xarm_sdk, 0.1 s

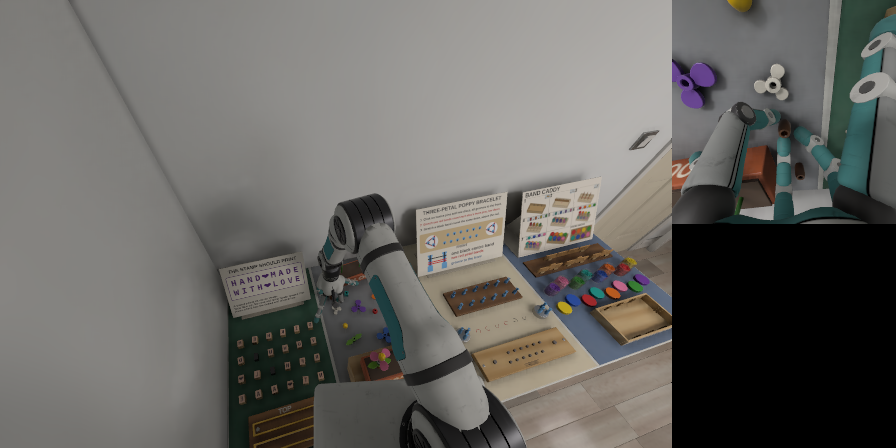R 569 173 17, 0 0 -100, 74 67 0, 26, tips 0 -21 146, 113 -37 129, 12 17 147, -12 17 147, -109 -35 133. Base. Camera 24 184 1009, 69 -4 -73, -5 -100 0
arm.set_servo_cartesian([569.5, 172.7, 17.3, 180.0, 0.0, 132.1])
arm.set_gripper_position(141)
arm.move_thumb(0.0, -21.1, 146.2)
arm.move_index(112.8, -36.6, 129.3)
arm.move_middle(12.3, 17.2, 146.7)
arm.move_ring(-12.5, 17.0, 146.6)
arm.move_little(-108.9, -35.3, 132.8)
base.move(0.0, 0.0, 0.0)

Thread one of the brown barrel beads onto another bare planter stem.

arm.set_servo_cartesian([569.4, 172.7, 17.4, 180.0, 0.0, 132.1])
arm.set_gripper_position(105)
arm.move_thumb(0.0, -17.6, 146.2)
arm.move_index(112.2, -36.1, 129.6)
arm.move_middle(9.8, 13.7, 146.7)
arm.move_ring(-10.0, 13.5, 146.6)
arm.move_little(-112.6, -36.4, 129.1)
